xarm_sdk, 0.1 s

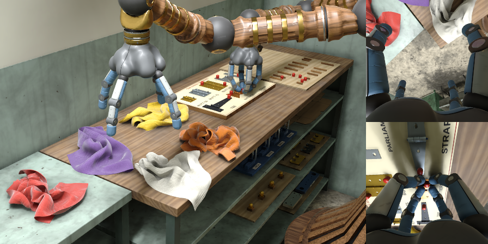R 570 -40 38, 0 0 -100, -60 80 0, 22, tips 0 -21 179, 20 0 178, 0 20 178, -20 0 178. L 520 800 259, 0 0 -100, 0 -100 0, 195, tips 0 110 179, 110 0 179, 0 -110 179, -110 0 179. Base. Camera -95 1694 746, 43 -79 -43, -87 -49 2
right.set_servo_cartesian([569.8, -39.6, 38.4, -179.9, 0.1, -142.8])
right.set_gripper_position(94)
right.move_thumb(0.0, -21.0, 178.6)
right.move_index(20.3, -0.4, 178.4)
right.move_middle(0.0, 20.1, 178.5)
right.move_ring(-20.0, -0.4, 178.3)
left.set_servo_cartesian([519.5, 800.0, 258.7, 180.0, 0.1, 0.0])
left.set_gripper_position(850)
left.move_thumb(0.0, 109.7, 178.8)
left.move_index(109.8, 0.0, 178.8)
left.move_middle(0.0, -109.8, 178.8)
left.move_ring(-109.8, 0.0, 178.8)
base.move(0.0, 0.0, 0.0)

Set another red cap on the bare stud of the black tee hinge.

right.set_servo_cartesian([570.4, -39.7, 48.7, -179.9, 0.1, -142.8])
right.set_gripper_position(95)
right.move_thumb(0.0, -21.2, 178.6)
right.move_index(20.4, -0.4, 178.4)
right.move_middle(0.0, 20.3, 178.5)
right.move_ring(-20.2, -0.4, 178.3)
left.set_servo_cartesian([519.5, 800.1, 258.6, 180.0, 0.1, 0.0])
base.move(-0.1, 0.0, 0.0)
